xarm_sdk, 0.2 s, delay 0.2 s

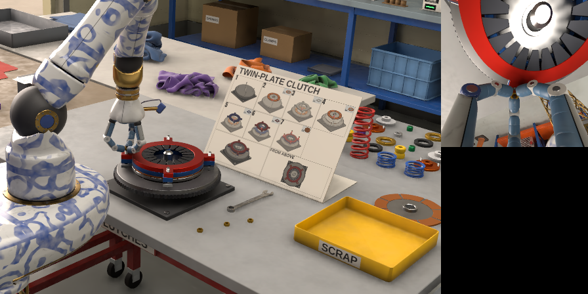R 423 141 108, -1 0 -100, -85 -53 1, 8, tips 0 -12 132, 10 5 132, -11 6 132. Base. Camera -721 -1141 822, 71 60 -37, 66 -75 6
arm.set_servo_cartesian([422.9, 141.3, 107.6, 179.6, 0.4, -58.3])
arm.set_gripper_position(47)
arm.move_thumb(0.0, -11.7, 131.8)
arm.move_index(10.5, 5.4, 131.9)
arm.move_middle(-10.7, 5.8, 132.0)
base.move(0.0, 0.0, 0.0)

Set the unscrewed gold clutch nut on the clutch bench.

arm.set_servo_cartesian([423.0, 141.7, 109.9, 179.6, 0.4, -58.5])
arm.set_gripper_position(0)
arm.move_thumb(0.0, -7.1, 128.4)
arm.move_index(3.6, 2.2, 127.9)
arm.move_middle(-3.6, 2.0, 127.9)
base.move(-0.1, 0.0, 0.0)
